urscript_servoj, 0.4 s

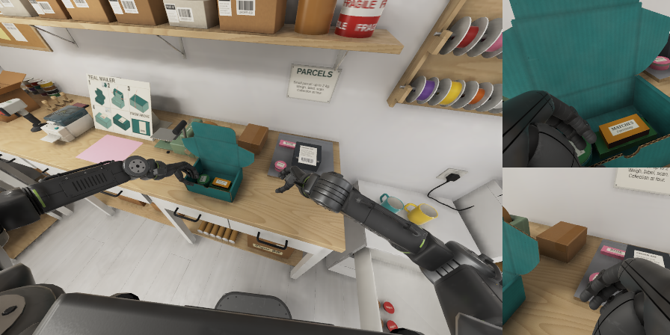R joints 37 43 -54 131 24 -73 94, 464 -54 1034, 11 56 -82, 98 -20 0, 47, tips 12 9 105, 18 69 106, 3 69 106, -11 69 102, -23 71 92. L joints 57 73 -82 98 114 -27 1, 499 269 961, -12 -56 -82, -98 20 0, 24, tips 13 -21 104, 18 -57 105, 3 -59 105, -10 -59 102, -23 -61 92. Torso joints 815. Base. Head 6 49. Camera 131 9 1483, 65 6 -75, 10 -100 0
servoj([0.6511, 0.7498, -0.9485, 2.2892, 0.4248, -1.2671, 1.6381]) # right
rq_move(105) # right
set_thumb([0.012, 0.009, 0.105]) # right
set_index([0.018, 0.069, 0.106]) # right
set_middle([0.003, 0.069, 0.106]) # right
set_ring([-0.011, 0.069, 0.102]) # right
set_little([-0.023, 0.071, 0.092]) # right
servoj([0.9931, 1.2667, -1.4233, 1.7142, 1.9865, -0.4635, 0.0092]) # left
rq_move(179) # left
set_thumb([0.013, -0.021, 0.104]) # left
set_index([0.018, -0.057, 0.105]) # left
set_middle([0.003, -0.059, 0.105]) # left
set_ring([-0.010, -0.059, 0.102]) # left
set_little([-0.023, -0.061, 0.092]) # left
set_torso([0.815])
set_base([0.000, 0.000, 0.0000])
set_head([0.0980, 0.8506])

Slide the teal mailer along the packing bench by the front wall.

rq_move(104) # right
set_little([-0.024, 0.071, 0.091]) # right
servoj([0.9510, 1.2076, -1.4611, 1.7061, 1.9167, -0.3773, 0.0514]) # left
rq_move(211) # left
set_thumb([0.013, -0.026, 0.104]) # left
set_index([0.018, -0.051, 0.105]) # left
set_middle([0.003, -0.052, 0.105]) # left
set_ring([-0.010, -0.052, 0.102]) # left
set_little([-0.023, -0.054, 0.092]) # left
set_base([0.000, 0.000, -0.0003])
